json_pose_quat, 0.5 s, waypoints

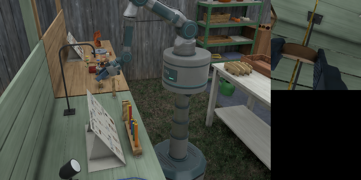R 630 -197 1054, 75 -30 -59, 37 93 0, 55. Base. Camera 1190 1118 1676, -49 -75 -45, -83 56 -2
{"arm": {"position": [0.630, -0.197, 1.054], "rotation": [0.443, 0.170, 0.876, -0.086], "gripper": 0.055}, "base": [0.000, 0.000, 0.000]}

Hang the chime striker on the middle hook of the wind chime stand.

{"arm": {"position": [0.643, -0.201, 1.040], "rotation": [0.443, 0.170, 0.876, -0.087], "gripper": 0.050}}
